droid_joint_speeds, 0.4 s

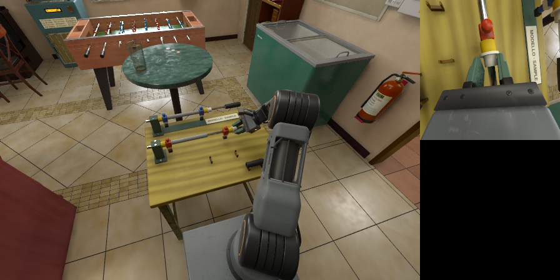R joints 30 47 86 50 68 23, 558 -140 87, 25 68 -69, 94 0 35, 28. Torso joints 407. Camera 14 143 692, 63 -17 -75, -26 -97 0

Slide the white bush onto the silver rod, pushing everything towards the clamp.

[-0.24, -0.21, 0.35, 0.14, -0.32, 0.00, 0.73, 0.000]
